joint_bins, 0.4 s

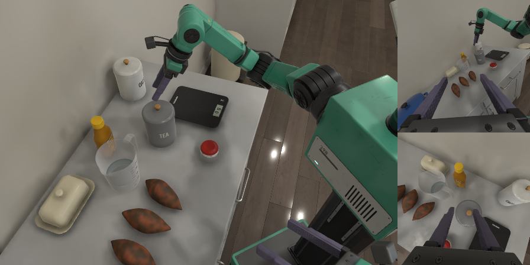R joints -14 56 58 103 -121 103 0, 380 -507 254, 46 -15 -88, -37 -93 -4, 46. L joints 12 42 10 133 -80 75 -44, 348 53 371, 31 -89 -33, -93 -22 -29, 80. Torso joints 865. Camera 559 168 920, -27 -56 -79, -90 43 0

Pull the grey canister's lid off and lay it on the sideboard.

122 128 122 120 119 125 126 147 128 128 128 128 128 128 128 255 128
